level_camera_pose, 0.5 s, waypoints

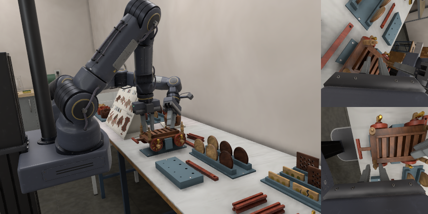R -77 312 1093, 0 100 0, 91 0 42, 24. L 22 328 1181, -17 74 -65, -41 -65 -64, 22. Base. Camera 440, -2 20 98, 100 8 0
R481578523500600500591500542024 L505582545483574435459435436022 B500500500

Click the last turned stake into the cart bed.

R483571522500600500591500542024 L507574548484578440455440434026 B501500500
